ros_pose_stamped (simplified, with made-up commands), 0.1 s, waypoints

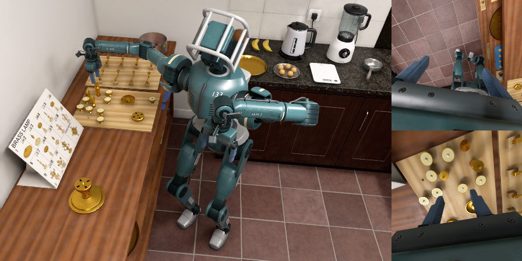R 103 -738 189, 0 2 -100, -90 -43 -1, 54. L 381 229 443, 0 0 -100, 0 -100 0, 110. Base. Camera 1208 657 1407, -62 -39 -68, -57 82 4
right_pose: {position: {x: 0.1025, y: -0.7375, z: 0.1892}, orientation: {x: -0.847, y: 0.532, z: 0.005, w: 0.008}}
right_gripper: {position: 0.0544}
left_pose: {position: {x: 0.3813, y: 0.2286, z: 0.4427}, orientation: {x: 1.000, y: 0.000, z: 0.000, w: 0.001}}
left_gripper: {position: 0.1100}
base: {forward: 0.0000, left: 0.0000, turn_left: 0.000}

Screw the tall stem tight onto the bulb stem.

right_pose: {position: {x: 0.0673, y: -0.7826, z: 0.1622}, orientation: {x: -0.821, y: 0.571, z: 0.000, w: 0.000}}
left_pose: {position: {x: 0.3817, y: 0.2285, z: 0.4426}, orientation: {x: 1.000, y: 0.000, z: 0.000, w: 0.001}}
base: {forward: -0.0001, left: 0.0001, turn_left: 0.000}
